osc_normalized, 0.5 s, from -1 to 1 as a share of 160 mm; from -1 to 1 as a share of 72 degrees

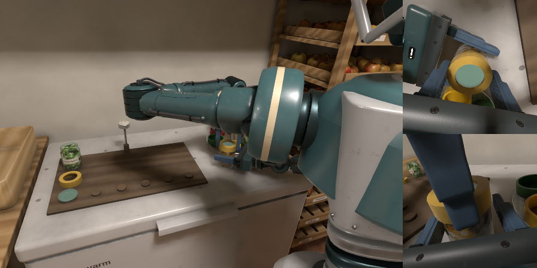R 343 363 45, 12 99 -10, 99 -12 0, 68. L 338 342 85, 1 -1 -100, -6 100 -1, 59. Base. Camera -413 219 506, 85 25 -45, 31 -95 5

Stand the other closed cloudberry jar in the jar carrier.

[-0.001, -0.001, 0.004, 0.000, 0.000, 0.000, -0.96, -0.004, 0.005, 0.166, 0.000, 0.000, 0.000, 0.09, 0.000, 0.000, 0.000]
